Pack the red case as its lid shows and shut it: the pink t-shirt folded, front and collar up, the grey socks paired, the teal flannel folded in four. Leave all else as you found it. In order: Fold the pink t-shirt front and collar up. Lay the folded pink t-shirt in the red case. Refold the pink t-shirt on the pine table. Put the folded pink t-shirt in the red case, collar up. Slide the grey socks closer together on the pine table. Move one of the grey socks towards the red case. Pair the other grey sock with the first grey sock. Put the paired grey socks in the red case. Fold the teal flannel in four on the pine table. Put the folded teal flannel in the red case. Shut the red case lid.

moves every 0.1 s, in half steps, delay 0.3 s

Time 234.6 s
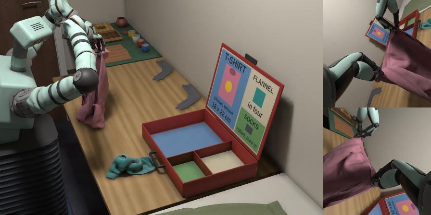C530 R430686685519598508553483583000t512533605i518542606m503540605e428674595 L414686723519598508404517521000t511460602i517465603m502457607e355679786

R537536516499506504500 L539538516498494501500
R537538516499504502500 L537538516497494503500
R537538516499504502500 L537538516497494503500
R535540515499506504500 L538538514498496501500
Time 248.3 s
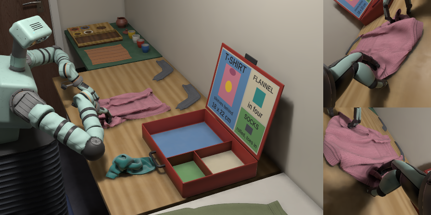C530 R424771674500600500569500573040t513513604i518565605m503566605e427744586 L401771723500600500401500513039t513487605i518435605m504435605e346733795

Rm500501501
Rt500505500i500496500m500496500 L500502500t500495500i500504501m500504501
R502506501i500495500 L502504499i500505500m500505500
R503506503t500505500i500495500m500495500 L504504499t500495500i500505500m500505500
R503506503t500504500i500495500m500496500 L504504499t500495500i500506500m500505500
R503506503t500504500i500495500m500496501 L504504499t500496500m500505500
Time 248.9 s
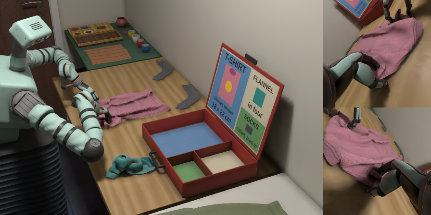C530 R424771674501600501569499573036t513515604i518564605m503564605e426745586 L401771723501600500401501513036t513485605i518436606m504436605e346733794

R501506502t500504500i500495500m500496501 L504504499t500496500i500505500m500504500
R501506502t500504500i500495500m500496500 L502504499t500495500i500506500m500504500
R503506503t500504500i500495500m500495500 L502504499t500495500i500505500m500504501
R503506503t500504500i500495500m500496500 L504504499t500495500i500505500m500504501
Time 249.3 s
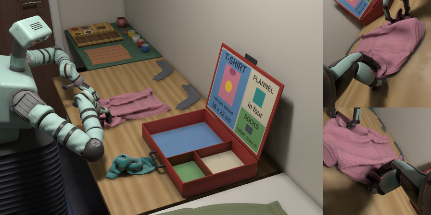C530 R425771675501600501569499573026t513520605i518558605m504559605e427745587 L402771723501600500401501513025t513480605i518442605m504442605e347733794

R501506502t500504500i500496500m500496501 L504504499t500495500i500506500m500505500
R501506502t500505500i500496500m500496501 L502506499t500494500i500506500m500505500
R501506502t500505500i500496500m500496500 L502506499t500494500i500506500m500505500
R501506502t500505500i500496500m500495500 L504506499t500494499i500503499m500505500
